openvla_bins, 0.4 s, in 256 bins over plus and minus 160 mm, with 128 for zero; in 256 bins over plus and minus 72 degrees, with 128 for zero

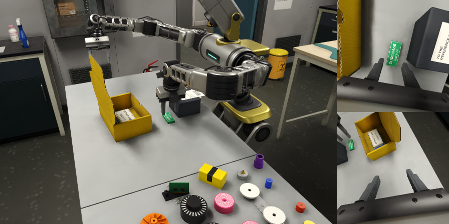R -329 -240 1273, 16 98 -8, -97 14 -18, 68. L 5 -8 1121, -5 74 67, 94 -19 28, 46. Base. Camera 623, -2 -86 -51

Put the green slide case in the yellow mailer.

128 128 128 128 128 128 158 130 155 142 128 128 128 107 128 128 128
